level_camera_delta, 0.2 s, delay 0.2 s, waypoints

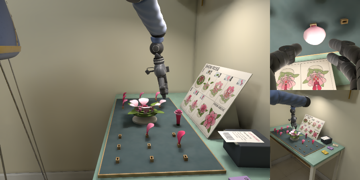R 166 272 1048, 18 98 3, 16 -5 99, 50, tips 0 -37 177, 15 35 178, -15 35 178. Base. Camera 1174, 0 23 97, 100 2 0

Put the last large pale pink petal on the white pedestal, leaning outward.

R501505499500500500505t500498500i500503500m500503500 B500500500
